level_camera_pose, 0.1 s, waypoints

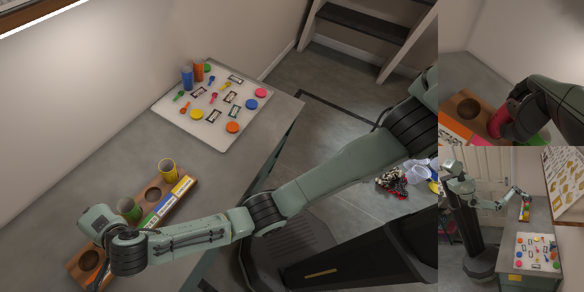R -309 714 171, -17 97 15, -78 -23 58, 50, tips 19 20 149, 31 88 150, 9 90 150, -14 52 68. Base. Camera 822, 3 83 56, 100 -4 0
R423678293483597515422477558050t500500500i500500500m500500500r500500500 B500500500

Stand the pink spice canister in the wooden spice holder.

R423679293483597515422477558035t500501500r500499500
